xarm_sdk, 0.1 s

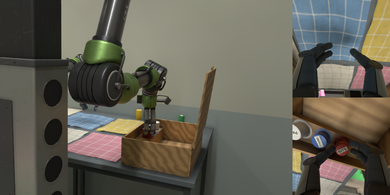R 346 -189 896, 0 0 -100, -87 -50 0, 36, tips 0 -23 145, 12 30 146, -12 30 147. L 574 219 888, 0 0 -100, -1 -100 0, 44, tips 0 31 146, 12 -30 147, -12 -30 147. Base. Camera -591 -529 1200, 92 35 -18, 36 -93 5
right.set_servo_cartesian([346.0, -188.6, 895.8, 179.9, -0.1, -60.0])
right.set_gripper_position(242)
right.move_thumb(0.0, -22.8, 145.4)
right.move_index(11.5, 29.9, 146.5)
right.move_middle(-11.5, 30.5, 146.8)
left.set_servo_cartesian([573.9, 219.3, 887.8, -179.9, 0.1, -0.3])
left.set_gripper_position(294)
left.move_thumb(0.0, 30.9, 145.6)
left.move_index(11.5, -29.8, 146.8)
left.move_middle(-11.5, -29.8, 146.8)
base.move(0.0, 0.0, 0.0)

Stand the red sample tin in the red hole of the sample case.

right.set_servo_cartesian([346.3, -188.1, 901.2, 180.0, -0.2, -59.9])
right.move_thumb(0.0, -22.2, 145.4)
right.move_index(11.5, 29.4, 146.2)
right.move_middle(-11.5, 30.9, 146.9)
left.set_servo_cartesian([574.1, 219.2, 887.7, -179.9, 0.1, -0.3])
left.set_gripper_position(296)
left.move_index(11.5, -30.5, 146.7)
left.move_middle(-11.5, -30.5, 146.7)
base.move(-0.3, 0.1, 0.0)
